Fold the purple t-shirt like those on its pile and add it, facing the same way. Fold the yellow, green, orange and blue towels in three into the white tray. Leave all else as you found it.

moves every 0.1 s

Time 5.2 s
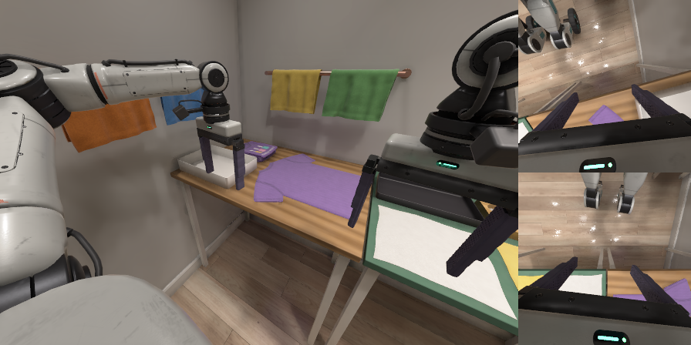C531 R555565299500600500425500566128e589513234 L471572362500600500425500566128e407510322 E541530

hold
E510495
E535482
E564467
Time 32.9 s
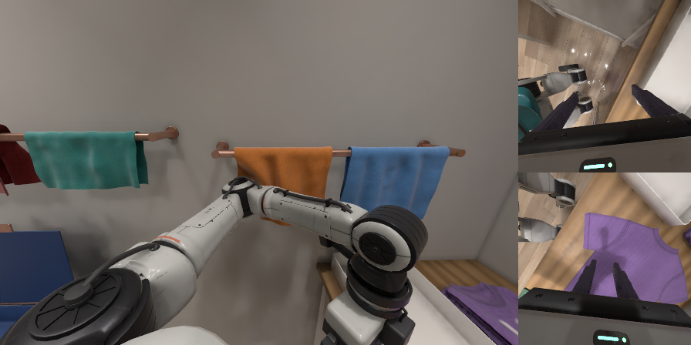C519 R593602241500600500585500552040e598528166 L535602294500600500585500552128e486549349 E558518

B500500492
B500500492
B500500492
B500500492
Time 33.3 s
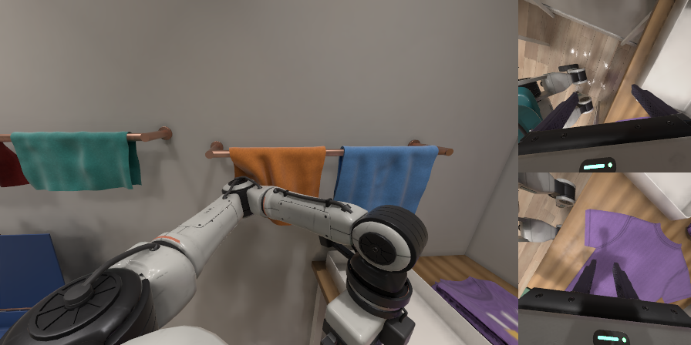C519 R593602242500600500585500552040e598528167 L535602294500600500585500552128e486549349 E558518

B500500493
B500500493
B500500494
B500500494
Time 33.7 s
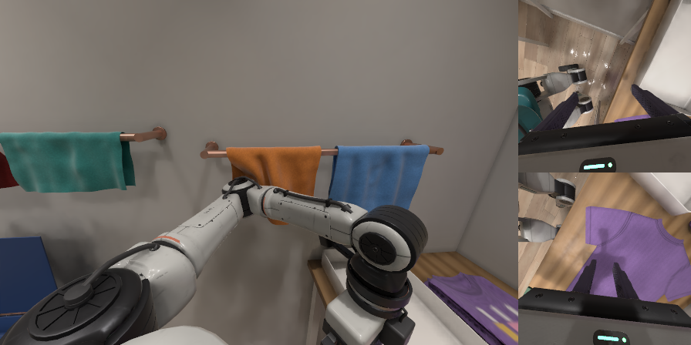C519 R593602242500600500585500552040e598528167 L535602294500600500585500552128e486549349 E558518

B500500494
B500500495
B500500496
B500500497
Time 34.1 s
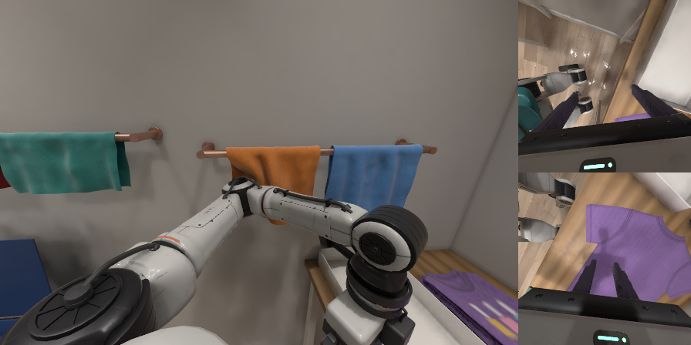C519 R593602241500600500585500552040e598528167 L535602294500600500585500552128e486549349 E558518

B500500497
hold
B500500499
hold
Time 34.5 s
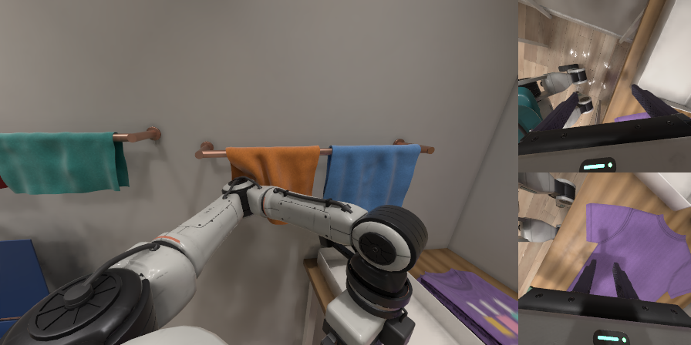C519 R593602241500600500585500552040e598528167 L535602294500600500585500552128e486549349 E558518

B500500499
hold
B500500498
hold
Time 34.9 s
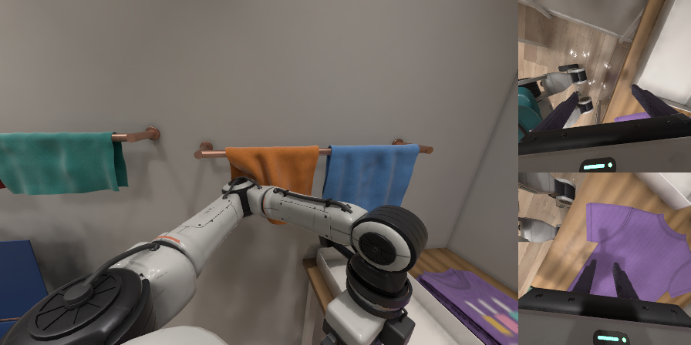C519 R593602241500600500585500552040e598528167 L535602294500600500585500552128e486549349 E558518

B500500497
B500500496
B500500496
B500500496
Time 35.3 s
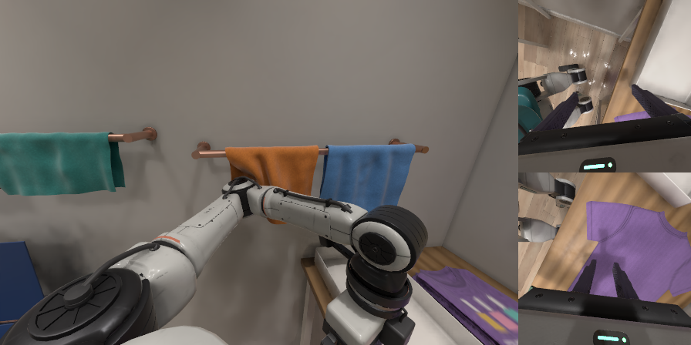C519 R593602242500600500585500552040e598528167 L535602294500600500585500552128e486549349 E558518

B500500495
B500500494
B500500494
B500500494
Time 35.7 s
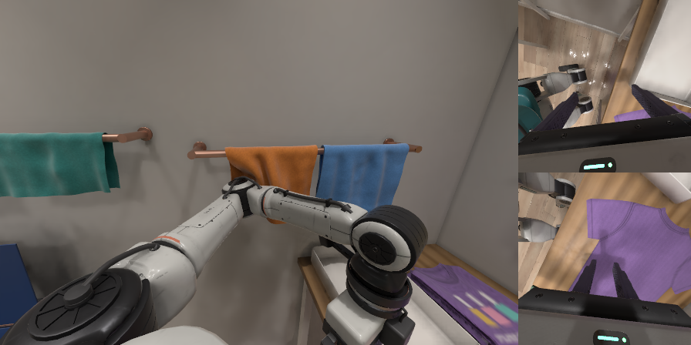C519 R593602242500600500585500552040e598528167 L535602294500600500585500552128e486549349 E558518

B500500493
B500500492
B500500492
B500500492
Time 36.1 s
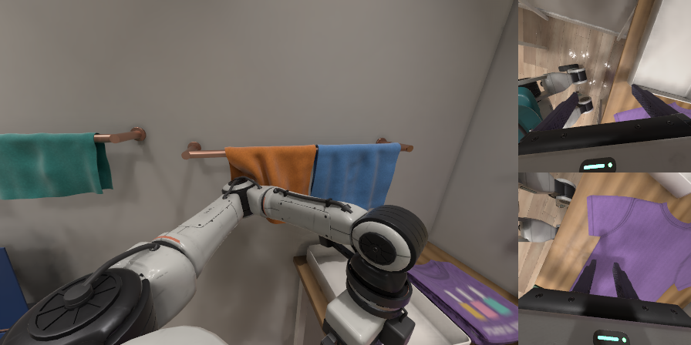C519 R593602242500600500585500552040e598528167 L535602294500600500585500552128e486549349 E558518

B500500492
B500500492
B500500492
B500500491
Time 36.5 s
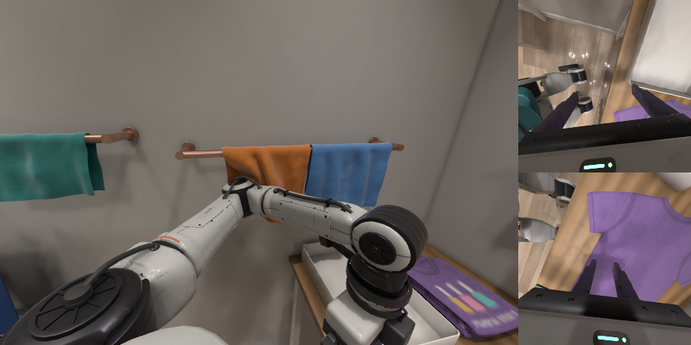C519 R593602241500600500585500552040e598528167 L535602294500600500585500552128e486549349 E558518

B500500491
B500500491
B500500492
B500500492
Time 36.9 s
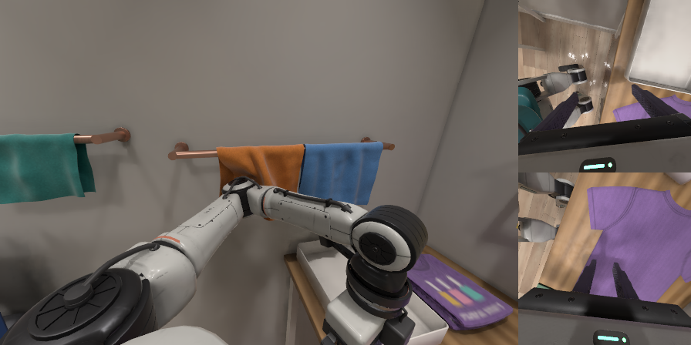C519 R593602242500600500585500552040e598528167 L535602294500600500585500552128e486549349 E558518

B500500492
B500500492
B500500492
B500500492
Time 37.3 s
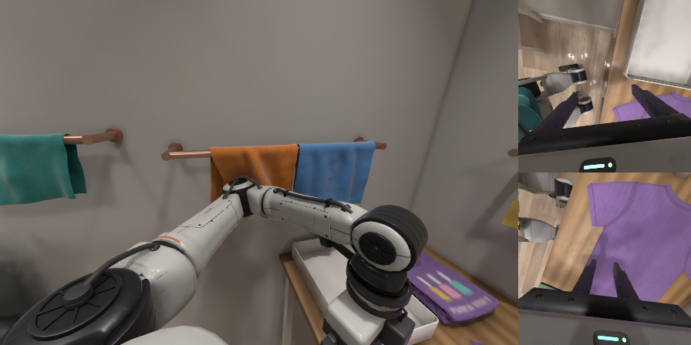C519 R593602241500600500585500552040e598528167 L535602294500600500585500552128e486549349 E558518

B500500493
B500500494
B500500494
B500500494
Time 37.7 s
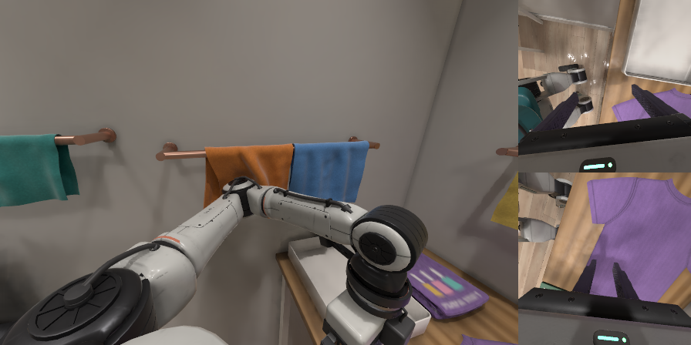C519 R593602241500600500585500552040e598528167 L535602294500600500585500552128e486549349 E558518

B500500495
B500500496
B500500496
B500500497
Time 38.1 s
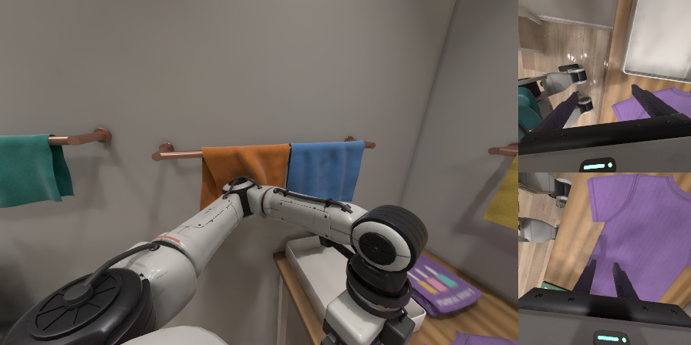C519 R593602241500600500585500552040e598528167 L535602294500600500585500552128e486549349 E558518

B500500497
hold
hold
hold
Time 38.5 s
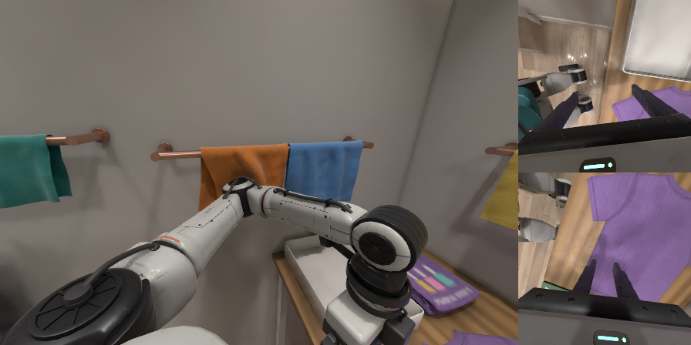C519 R593602241500600500585500552040e598528167 L535602294500600500585500552128e486549349 E558518

B500500499
hold
B500500498
hold
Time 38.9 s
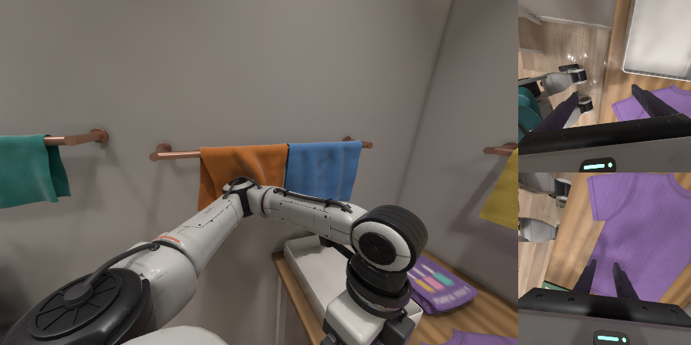C519 R593602241500600500585500552040e598528167 L535602294500600500585500552128e486549349 E558518

B500500497
B500500496
B500500496
B500500496
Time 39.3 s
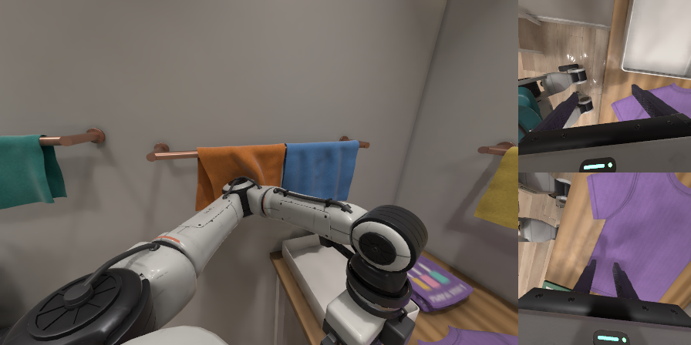C519 R593602242500600500585500552040e598528167 L535602294500600500585500552128e486549349 E558518

B500500495
B500500494
B500500494
B500500494
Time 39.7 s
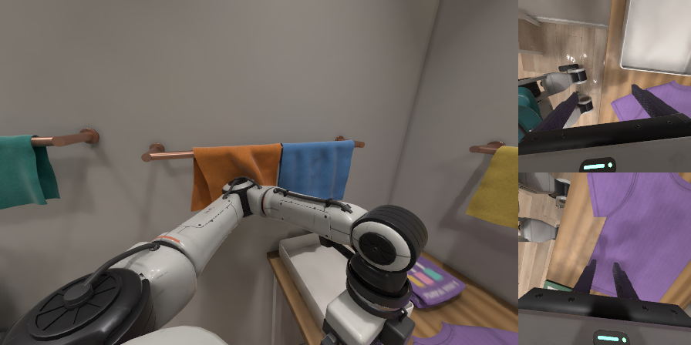C519 R593602242500600500585500552040e598528167 L535602294500600500585500552128e486549349 E558518

B500500493
B500500492
B500500492
B500500492
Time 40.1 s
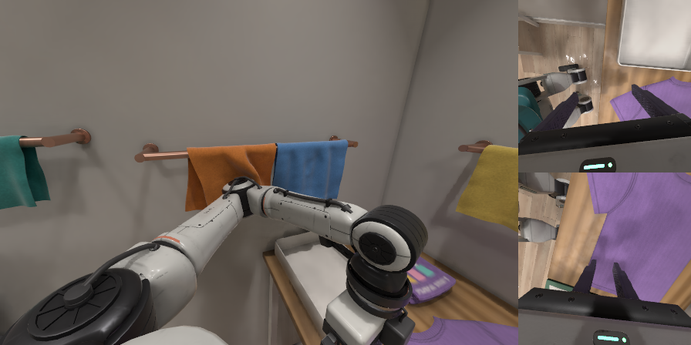C519 R593602242500600500585500552040e598528167 L535602294500600500585500552128e486549349 E558518

B500500492
B500500492
B500500492
B500500491
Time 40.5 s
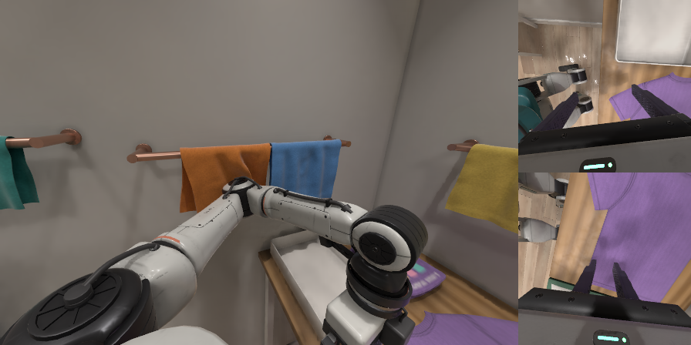C519 R593602241500600500585500552040e598528167 L535602294500600500585500552128e486549349 E558518

B500500491
B500500491
B500500492
B500500492
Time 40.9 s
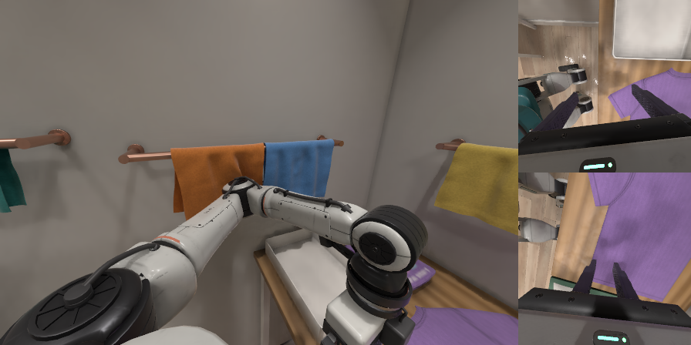C519 R593602242500600500585500552040e598528167 L535602294500600500585500552128e486549349 E558518

B500500492
B500500492
B500500492
B500500492
